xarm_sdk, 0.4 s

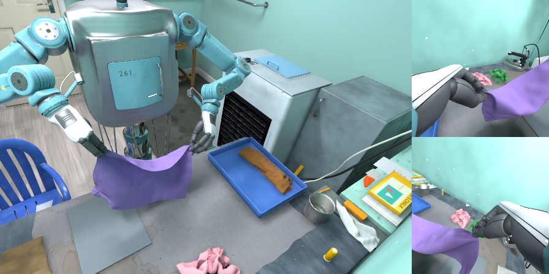R 437 -213 369, 5 36 -93, 99 8 8, 0, tips 15 43 126, 23 49 125, 6 50 127. L 430 74 256, 1 -66 -75, -100 0 -2, 0, tips 16 -43 122, 22 -52 125, 5 -52 124. Base. Camera 945 -253 814, -62 46 -64, 53 84 9
right.set_servo_cartesian([436.9, -213.2, 369.1, 174.9, -20.8, 96.4])
right.set_gripper_position(0)
right.move_thumb(15.3, 43.0, 125.5)
right.move_index(22.6, 49.4, 125.4)
right.move_middle(6.3, 49.5, 126.6)
left.set_servo_cartesian([430.1, 74.0, 256.4, -178.4, -41.3, -91.1])
left.set_gripper_position(0)
left.move_thumb(15.6, -43.4, 122.5)
left.move_index(21.5, -52.2, 124.6)
left.move_middle(4.6, -52.1, 123.8)
base.move(0.0, 0.0, 0.0)

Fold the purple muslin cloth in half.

right.set_servo_cartesian([409.0, -245.0, 320.7, 174.7, -24.4, 93.3])
right.set_gripper_position(5)
right.move_thumb(18.1, 70.9, 113.9)
right.move_index(18.6, 31.6, 117.0)
right.move_middle(4.6, 38.8, 120.4)
left.set_servo_cartesian([404.9, 73.1, 262.8, -176.6, -34.9, -92.1])
left.move_thumb(17.2, -61.1, 114.5)
left.move_index(19.9, -39.2, 118.5)
left.move_middle(4.8, -47.8, 122.2)
